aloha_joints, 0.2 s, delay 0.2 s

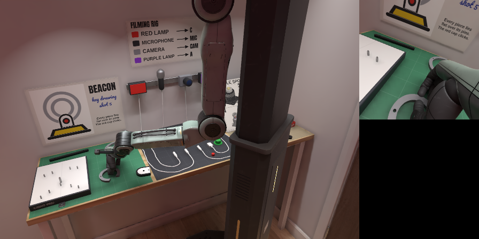R joints -35 -7 91 -35 -59 86, 497 187 798, 18 23 -96, 83 -55 2, 1, tips 22 41 128, 24 68 130, 8 52 87, -14 49 77. Torso joints 777. Base. Camera -313 674 1493, 55 -70 -45, -80 -60 -3
[-0.616, -0.120, 1.584, -0.614, -1.029, 1.506, 0.01, 0.022, 0.041, 0.128, 0.024, 0.068, 0.130, 0.008, 0.052, 0.087, -0.014, 0.049, 0.077, 0.777, 0.000, 0.000, 0.000]

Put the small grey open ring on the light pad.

[-0.616, -0.125, 1.618, -0.605, -1.052, 1.488, 0.00, 0.022, 0.043, 0.127, 0.024, 0.065, 0.129, 0.008, 0.053, 0.081, -0.013, 0.048, 0.073, 0.777, 0.000, 0.000, 0.000]
